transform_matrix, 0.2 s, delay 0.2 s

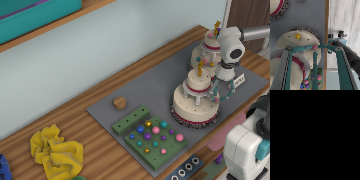R 329 -233 132, 6 2 -100, -83 55 -3, 25, tips 0 -19 199, 16 10 200, -16 10 200. Camera -177 645 1158, 56 -44 -71, -65 -76 -4
matrix: -0.552 -0.832 0.057 0.329 -0.832 0.554 0.025 -0.233 -0.052 -0.033 -0.998 0.132; gripper: 0.025; thumb: 0.000 -0.019 0.199; index: 0.016 0.010 0.200; middle: -0.016 0.010 0.200

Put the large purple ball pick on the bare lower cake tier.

matrix: -0.552 -0.832 0.057 0.312 -0.832 0.554 0.025 -0.229 -0.052 -0.033 -0.998 0.201; gripper: 0.029; thumb: 0.000 -0.020 0.199; index: 0.018 0.011 0.200; middle: -0.017 0.010 0.199
